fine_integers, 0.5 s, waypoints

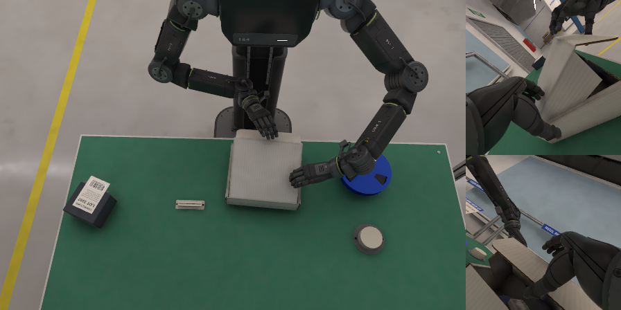R 345 37 153, 78 38 -49, 44 22 87, 75, tips 13 -5 104, 18 82 105, 3 82 105, -11 82 102, -23 81 89. L 481 145 114, 6 -28 -96, -12 95 -29, 65, tips 13 -1 105, 17 -79 105, 4 -78 105, -11 -78 102, -23 -78 91. Base. Camera 891 -56 1194, -41 -3 -91, -4 100 -1
34515,3737,15325,12340,19793,11567,7469,1254,-516,10398,1764,8196,10525,304,8231,10526,-1093,8221,10230,-2289,8062,8949,48061,14543,11371,-1936,30652,-4469,6488,1288,-67,10472,1681,-7875,10491,354,-7755,10541,-1062,-7775,10239,-2291,-7780,9068,0,0,0

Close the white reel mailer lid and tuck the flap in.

32005,6190,17386,13662,21845,9086,2727,1383,3122,10415,1761,6395,10633,308,7225,10525,-1094,7632,10229,-2302,7769,9102,47979,14534,11192,-1902,30685,-4440,6408,1285,-55,10466,1784,-7669,10592,354,-7770,10542,-1060,-7723,10239,-2308,-7814,9032,4,-1,-1
